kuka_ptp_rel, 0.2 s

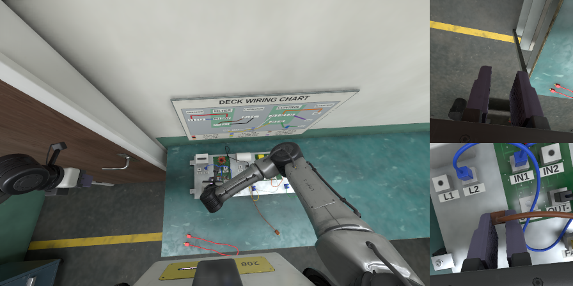R joints 53 10 -121 108 15 -90 124, 300 2 85, 51 -4 -86, -8 -100 0, 13. L joints 57 97 -75 132 81 -74 36, 300 450 338, 0 0 -100, 0 -100 0, 24. Torso joints 609. Base. Head -4 69. Camera 216 -4 852, 36 -2 -93, -6 -100 0

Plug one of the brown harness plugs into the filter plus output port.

R: PTP_REL {A1 0.40, A2 0.02, A3 -1.61, A4 -0.84, A5 -1.84, A6 1.97, A7 -0.56}
R: GRIP(0.0)
L: PTP_REL {A1 -0.06, A2 -0.06, A3 -0.07, A4 -0.06, A5 -0.11, A6 0.10, A7 0.02}
SET_torso({t1 0.9})
